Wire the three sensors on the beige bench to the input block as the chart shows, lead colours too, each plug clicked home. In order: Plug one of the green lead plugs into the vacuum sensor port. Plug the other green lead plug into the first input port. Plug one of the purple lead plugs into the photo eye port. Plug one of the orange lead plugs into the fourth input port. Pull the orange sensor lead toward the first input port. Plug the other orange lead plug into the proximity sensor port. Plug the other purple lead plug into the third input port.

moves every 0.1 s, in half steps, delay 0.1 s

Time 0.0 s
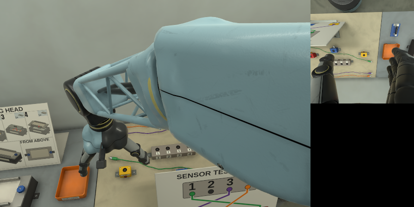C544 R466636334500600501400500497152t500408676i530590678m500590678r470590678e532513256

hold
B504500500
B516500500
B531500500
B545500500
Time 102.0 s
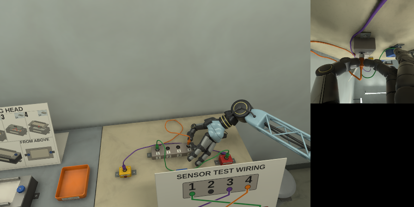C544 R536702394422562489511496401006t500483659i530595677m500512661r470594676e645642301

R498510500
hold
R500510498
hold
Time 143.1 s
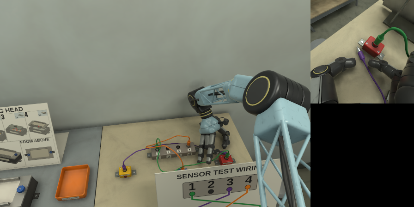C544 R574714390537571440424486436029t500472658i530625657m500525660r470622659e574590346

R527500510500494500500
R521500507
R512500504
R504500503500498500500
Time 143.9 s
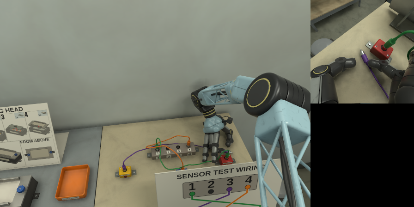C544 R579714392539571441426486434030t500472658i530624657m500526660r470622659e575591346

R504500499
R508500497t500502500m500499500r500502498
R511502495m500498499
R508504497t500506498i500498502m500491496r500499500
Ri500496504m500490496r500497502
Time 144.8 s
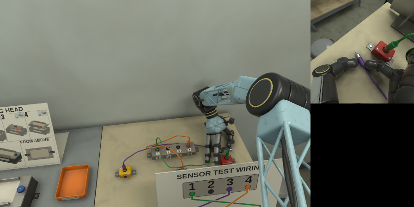C544 R581714392539571441426485434016t500478656i530621660m500517657r470617664e576591346

Ri500494505m500497500
Rt500504500m500496500
Rt500504499m500496499
Rt500505499m500494498
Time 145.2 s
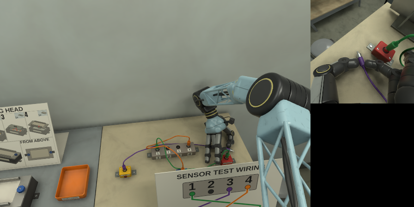C544 R581714392539571441426485434012t500480656i530614665m500515657r470618663e576591346

Rt500505499m500493498
Rt500505498m500493497
Rt500506498m500491497
R500500500502500500500t500507498i500499501m500490496r500499501
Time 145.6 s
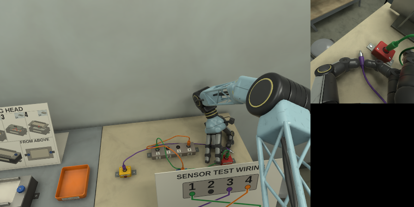C544 R581714392539571441426486434008t500482657i530613666m500514658r470618663e576591346

R499492504504500503500t500507497
R497482508505500505500t500508496m500488494r500498501
R491466519509500509500t500509495i500500499m500487493r500498501
R486452530514500518500t500510495i500499500m500486493r500497502
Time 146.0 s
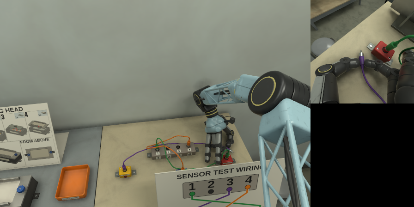C544 R580713392538573443427486433008t500483658i530613667m500514659r470617664e577589345

R474438543518496529500i500496503r500492505
R464430551523490538500i500492505
R455422556526484544500t500511494m500484491r500492505
R450418555525480548500t500512493i500496502m500483490r500492505
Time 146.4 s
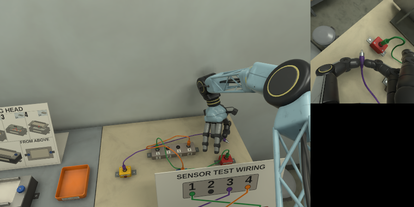C544 R575701401525585454432481429007t500483658i530610669m500514659r470610668e583578341

R445412547521474550500i500496502m500482490r500492505
R440410536519472549500t500513492m500481489r500494503
R435412519515470551500r500498501
R429418504513470550500t500514491i500499500m500480488
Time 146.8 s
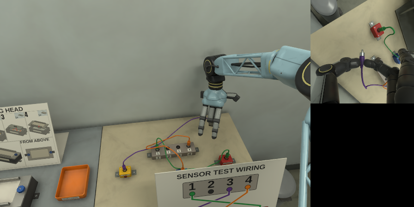C544 R563683411501595470454474415007t500483658i530603672m500514659r470602673e594567333

R421440487511468550500r500502499
R411462471509466552500t500515491m500479487
R407492456504466553500
R408516448502466553500t500516490m500477486r500499500
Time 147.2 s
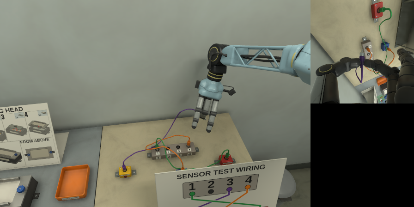C544 R546670409475593474486470406007t500484658i530602673m500514659r470602673e605566327

R415540443500466553500i500499501
R423554442501466551500t500516489i500498501m500476485r500498501
R440566453499470546500
R455568465498474542500t500517488i500498501m500475484r500498501
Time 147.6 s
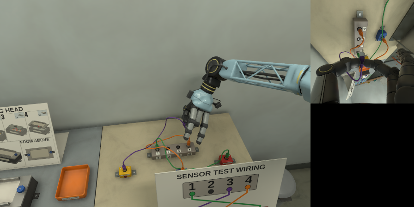C544 R528677398451581466520473406006t500484659i530601673m500513660r470601673e616582327

R473562480497480532500e521624507
R488550488499486524500t500518487i500498501m500474482r500498501e518616503
R497528495498494514500
R498512498t500519486i500497501m500473481r500498501
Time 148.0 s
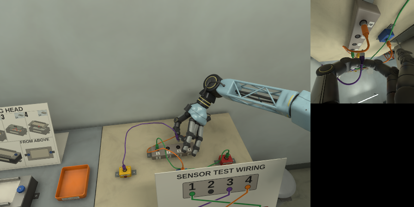C544 R521689392440567457540479411006t500484659i530600674m500513660r470599674e620607328

hold
Rt500517488i500496502m500476485r500495502
Rt500514491i500493503m500481489r500492504
Rt500510493m500486493
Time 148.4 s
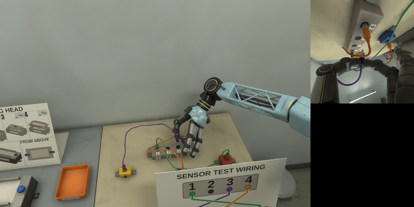C544 R521691392439566456541479411006t500484659i530596675m500513660r470597675e620610328

Ri500497502m500487493r500497501
Ri500501500r500501499
hold
hold
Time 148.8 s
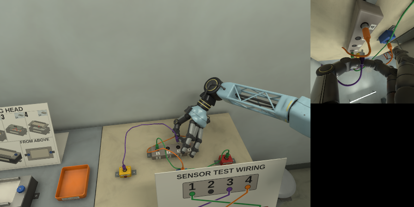C544 R521691392439566456541479411006t500484659i530592678m500513660r470591678e620610328

Ri500502499r500502499
R502502500502498502500e505512497
R504508501505498511500e520546487
R506516503509500520500e532576476
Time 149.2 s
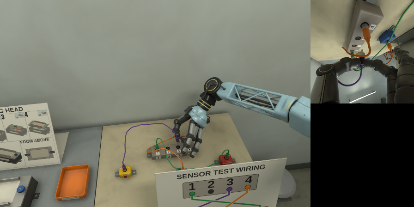C544 R521691392439566456541479411006t500484659i530593677m500513660r470593677e621611328

R508522503512502526500t500511493m500486492r500501500
R508522503512502526500
R504524501509500522500t500513492m500481489
R502520500508500517500t500515491m500478487
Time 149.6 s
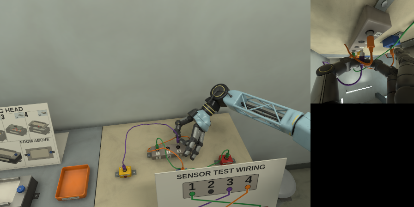C544 R522695393429558461544493410006t500484659i530594677m500514660r470595676e627625323

R502518500m500478486
R502514498t500512493i500497501m500483490r500497501
R500510500t500511494i500498501m500485492r500498501
Rt500511493i500499500
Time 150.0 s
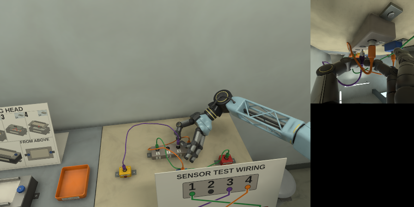C544 R523698393424554463544500410006t500484659i530594677m500513660r470594676e629632321

Ri500501500r500501500
hold
R498502500
R500508498502500502500
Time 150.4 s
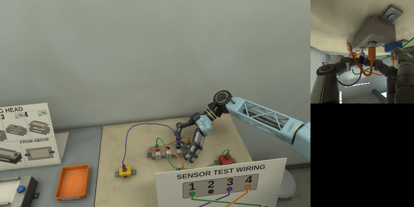C544 R523699393424554463544499410006t500484659i530594677m500513660r470594677e629632321

R500512498
R502510498502500502500
R500508500t500512493i500501499m500484491
R500508500t500514491m500481488
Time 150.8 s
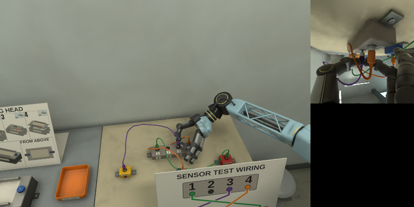C544 R523700393424553463544501410006t500484659i530594677m500513660r470594677e629634320

R500508500t500516490m500478486
Rt500517489m500475484
R500506498t500519487m500473481
R500506498t500521486m500470479
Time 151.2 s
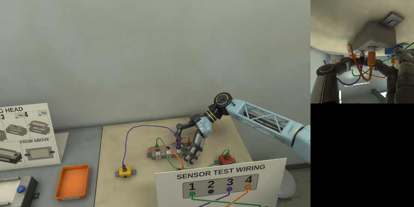C544 R523701393424553463544501410006t500484659i530594676m500513660r470594677e629634320

R500508498
hold
Rt500521485
R500508498
hold
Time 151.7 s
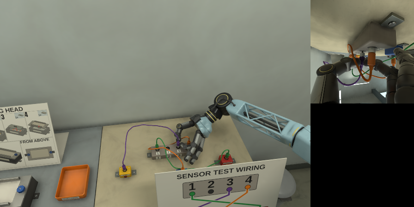C544 R523701393423553463544502410006t500484660i530594676m500513660r470594677e629634320

R500510498
hold
hold
R498510498
R498512498
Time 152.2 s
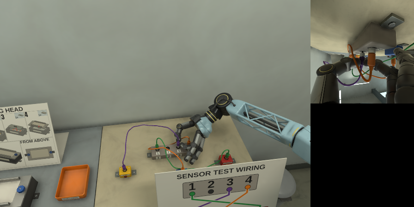C544 R523701393423553463544502410006t500484660i530594676m500513660r470594677e629635320

R500512498
R500512498
R500514498
hold
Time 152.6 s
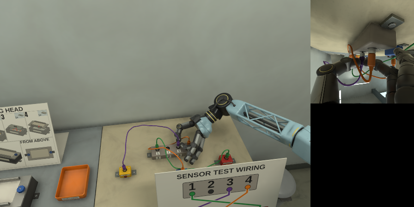C544 R523702393423553463544502410006t500484660i530594676m500513660r470594677e629635320

R500514498
R500510498
hold
hold
R500506498t500520486i500502499m500472480r500502499
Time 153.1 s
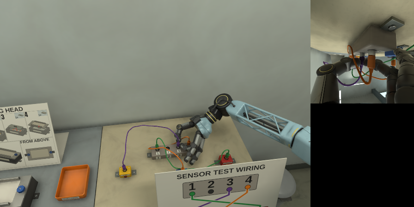C544 R523703393423553463544502410006t500484660i530594676m500513660r470594677e629635320

R500502498t500511492i500512494m500483489r500512494
R500500498t500497498i500520489m500501497r500524486
Rt500491499i500523486m500510500r500520488
R500500500t500490499i500519487m500512500r500516489
Rt500491500i500513490r500511491
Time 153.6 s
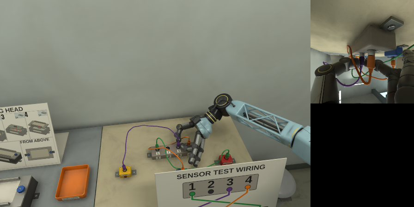C544 R523703393424553463544501410013t500480658i530615665m500517659r470615665e629635320

Rm500505501
Rt500499499m500501500r500505495
hold
R500498500t500501500
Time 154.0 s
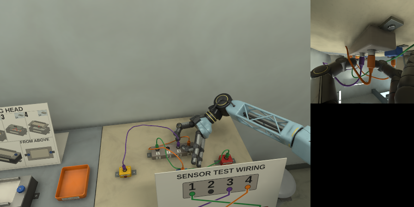C544 R523703393424553463544501410027t500474658i530624657m500524660r470624658e629635320

R506486501
R512470504t500499500m500501500
R519450507t500499500
R525432508t500498500m500502500e513472494
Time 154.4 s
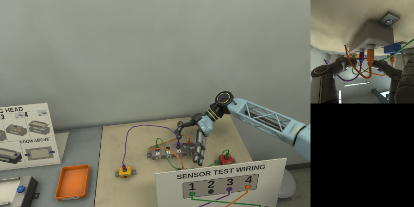C544 R525698393424553463544501410027t500474658i530625657m500524660r470624657e629633320

R531414509t500494500m500505500e515466492
R531404511t500496500m500501500e516464490
R527400512t500495500m500504500e511482492
R520402513t500499500m500501500e504484499
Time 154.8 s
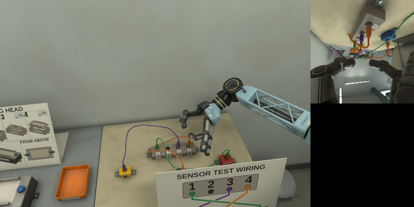C544 R531680396424554464544501410034t500470658i530625657m500527660r470624657e633626318

R517418510t500497500m500504500
R513436508t500494501m500507501
R508464503t500491506m500510506
Rt500488512m500511511
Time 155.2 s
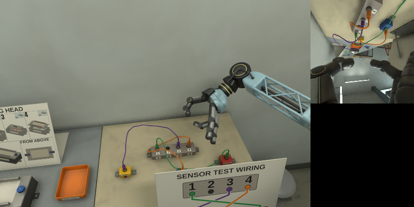C544 R534665397424554464544501410040t500467658i530625657m500531660r470624657e634621317

Rt500489515m500510514
Rt500490513m500509512
hold
hold
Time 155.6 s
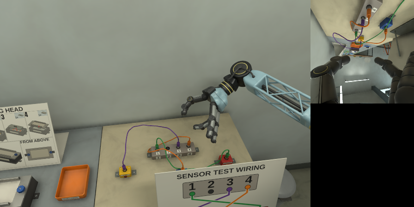C544 R534663398424553463544501410070t500453674i530625657m500546676r470624657e634620317

hold
hold
hold
Rt500500499
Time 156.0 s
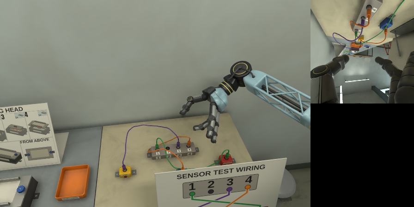C544 R534664398424553463544501410074t500450676i530625657m500547678r470624657e634620317

hold
hold
hold
Rt500500501
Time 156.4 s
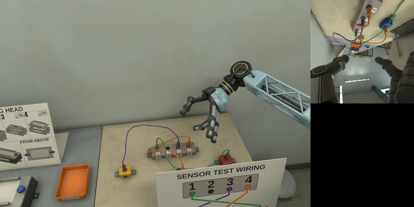C544 R534664398424553463544501410074t500450675i530625657m500547678r470624657e634620317

hold
hold
hold
hold
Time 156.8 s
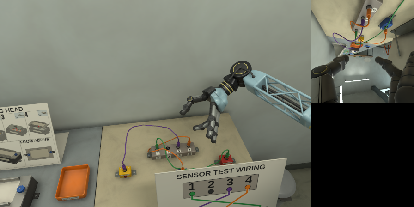C544 R534664398424553463544501410074t500450676i530625657m500547678r470624657e634620317

done
